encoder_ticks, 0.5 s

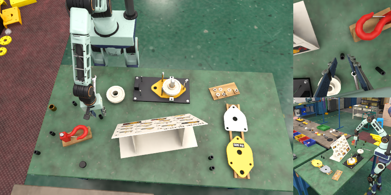R joints -7 42 -9 102 10 38 -21, 531 2 67, 0 0 -100, 22 -97 0, 42. Torso joints 433. Base. Camera 919 313 1096, -44 -4 -90, -6 100 -2
1970,2521,1947,3205,2163,2475,1812,42,433,0,0,2048

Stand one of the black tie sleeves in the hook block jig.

1979,2562,1958,3206,2169,2432,1805,42,433,0,0,2048
